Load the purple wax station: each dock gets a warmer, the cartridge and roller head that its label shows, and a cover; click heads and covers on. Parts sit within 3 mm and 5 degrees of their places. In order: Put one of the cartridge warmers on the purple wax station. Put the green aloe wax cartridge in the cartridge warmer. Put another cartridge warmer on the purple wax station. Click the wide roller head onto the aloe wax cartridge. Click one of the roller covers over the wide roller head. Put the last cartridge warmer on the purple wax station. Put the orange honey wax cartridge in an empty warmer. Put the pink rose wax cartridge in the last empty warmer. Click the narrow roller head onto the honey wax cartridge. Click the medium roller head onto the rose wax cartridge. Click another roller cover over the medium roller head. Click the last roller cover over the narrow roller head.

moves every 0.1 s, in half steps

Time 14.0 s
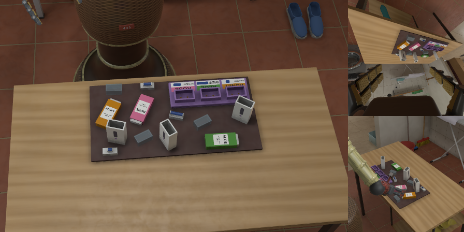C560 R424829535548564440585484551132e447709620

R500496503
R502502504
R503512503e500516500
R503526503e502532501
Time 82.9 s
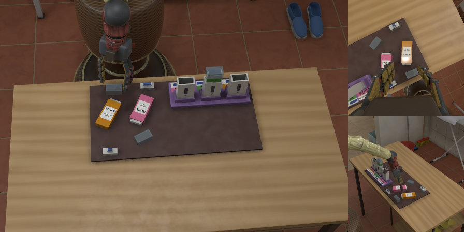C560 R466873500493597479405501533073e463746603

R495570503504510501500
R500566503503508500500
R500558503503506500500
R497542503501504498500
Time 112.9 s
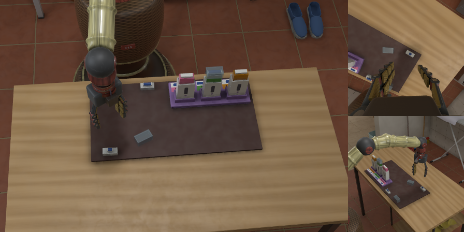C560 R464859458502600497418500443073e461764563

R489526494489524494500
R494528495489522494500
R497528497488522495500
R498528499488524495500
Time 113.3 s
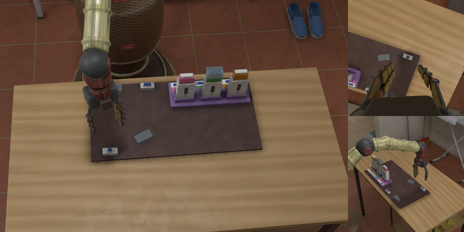C560 R463866456505599489409500458073e460764564

R499532502488524495500
R499532502488522495500
R499534502490522497500
R499534502488524498500
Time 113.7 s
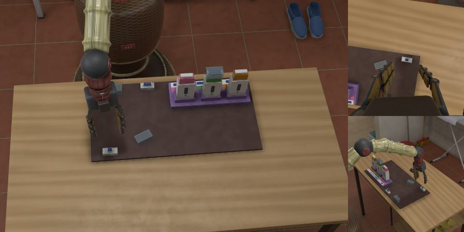C560 R462873456506598480403500475073e459764567

R500538503488524498500
R500540503488522498500
R500540500490518500500
R500536503494512501500
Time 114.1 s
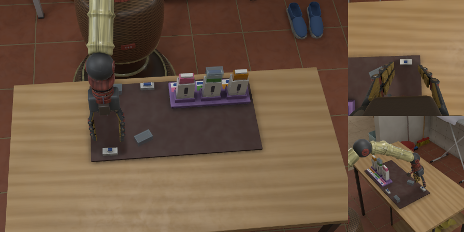C560 R462883456503596471400500491073e460765568

R500522503
R500510503
R499502502
Re501512498
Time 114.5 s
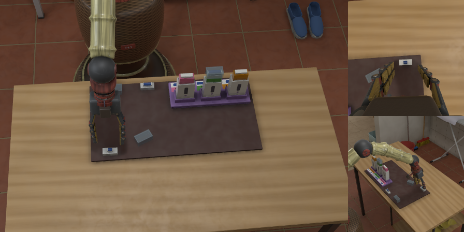C560 R462886456502596471400500493073e461767567

hold
R500496503
hold
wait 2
R502496501
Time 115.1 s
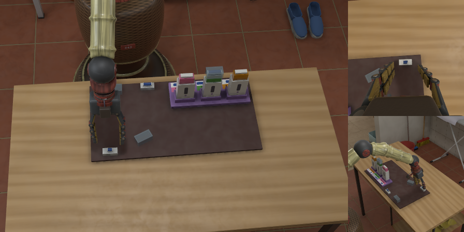C560 R462886456502596471400500493073e461767567

hold
R500496503
hold
R500496503
R500498500
R502510494497500500500
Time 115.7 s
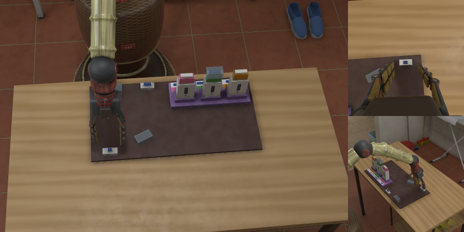C560 R463887456502595470400500493073e461767567

R502522488
R503530487498502499500
R502530488498502499464
R499526492
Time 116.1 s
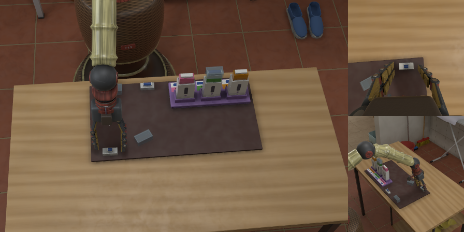C560 R463894453502595469400500494073e461771563

R499520494
R500510497
hold
hold
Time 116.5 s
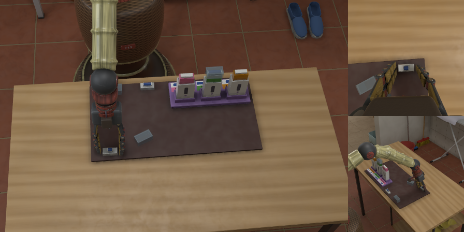C560 R463896452502595469400500494056e461773561

hold
hold
hold
hold
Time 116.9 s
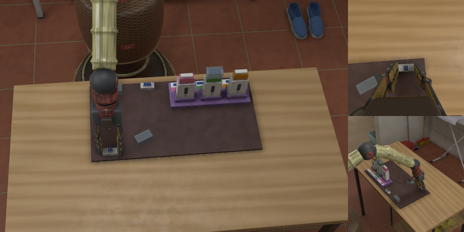C560 R463896452502595469400500494048e461773561

hold
R499472502
R499446502
R502414501
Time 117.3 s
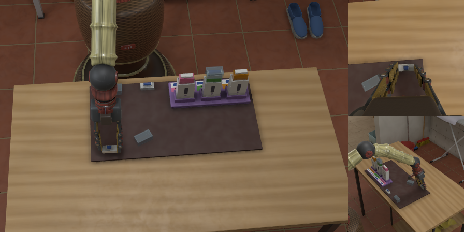C560 R463891452502595469400500494048e461770563

R502398504
R506388505
R514390509502498501500
R528394513
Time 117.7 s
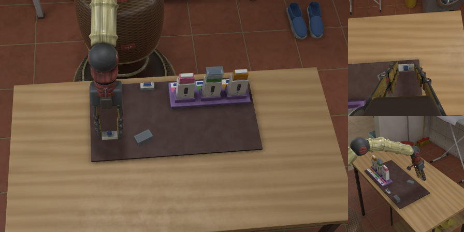C560 R465866453502595469400500493048e461762571

R542402522
R559414533
R572430541
R584450546
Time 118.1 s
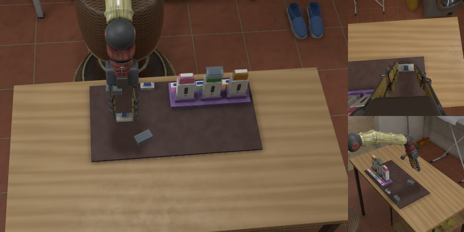C560 R479849460501595469400499493048e466754581

R590466548
R595480552501498498500
R595490552
R595496552
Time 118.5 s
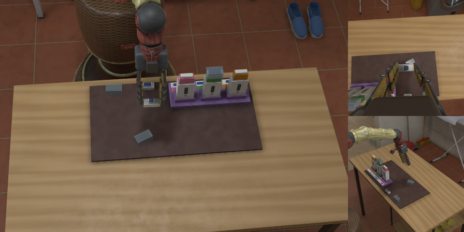C560 R500846471502595469400499493048e471751589

R593498551
R593498553
R593496553
R593496553
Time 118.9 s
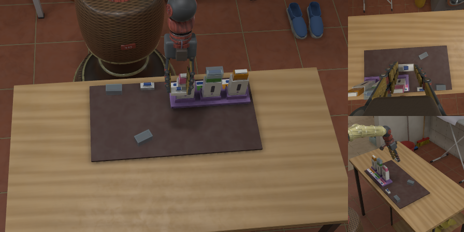C560 R521846482502595469400499493048e477750594

R592496552501498498500
R593498551
R593496551
R592498552
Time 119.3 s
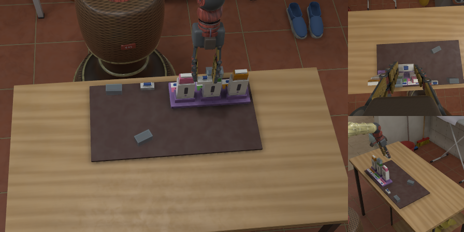C560 R541846493502595469400499492048e483750597

R593496553498498499500
R595496552
R592496552
R589502550
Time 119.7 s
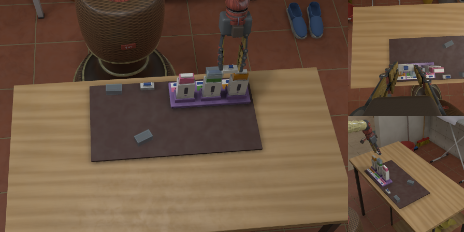C560 R562846505502595469400499491048e490751599

R580510545
R550526528501498498500
R518538512
R497532503
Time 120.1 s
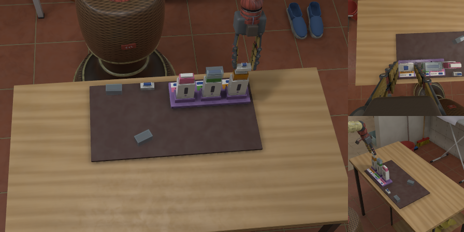C560 R572853510502595469400499490048e496753598

R494516501
R496504502
hold
hold
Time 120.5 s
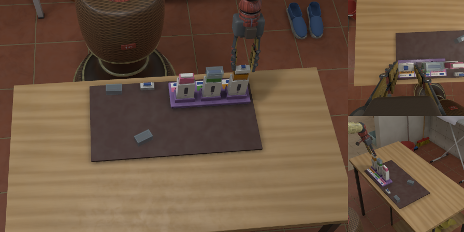C560 R571855510503595469400500490048e497754598

hold
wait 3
R494494501
hold
hold
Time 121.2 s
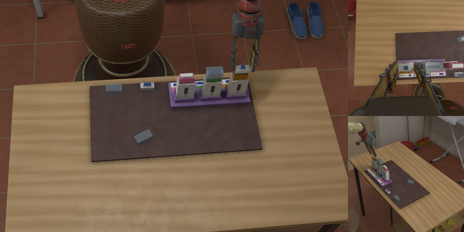C560 R571854509503595469400500490048e496754598

hold
R497498503
R496500505501500498500
R495502506
R495504506503502500500
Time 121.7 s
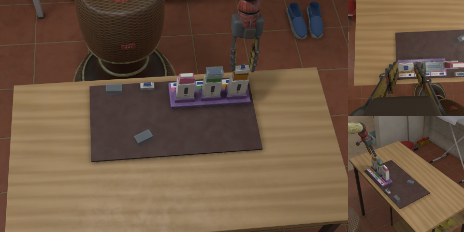C560 R571855510503595470400500490048e496754598

R496506505
R499508502
R499508502
R497508503
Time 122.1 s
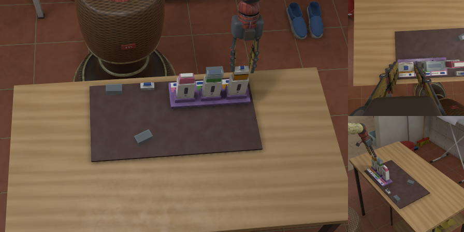C560 R571857510503596471400500491048e497754597

R496510502
R497510500502500501500
R497512500
R497512503
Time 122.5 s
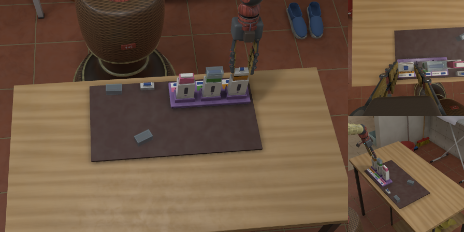C560 R571859510502596471400500491048e498755597

R496512505
R495512503
R495514503
R495518503
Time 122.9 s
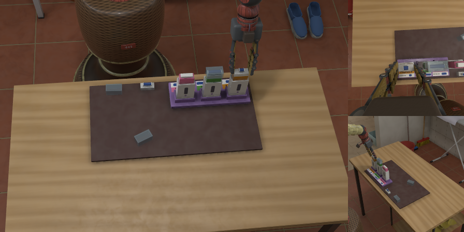C560 R571860510503595470400501491048e497755597

R495522503
R493528505
R493532505
R500498500500500500500
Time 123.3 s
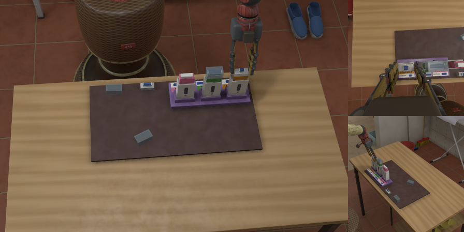C560 R571860510503595470400500491048e498755597

R497498500503500500500
R497498500503500500500
hold
hold
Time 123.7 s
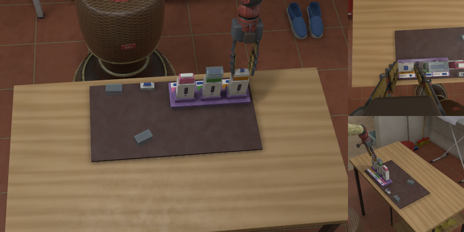C560 R571860510503596471400501491048e497755597

hold
hold
R496498502502500501515
hold
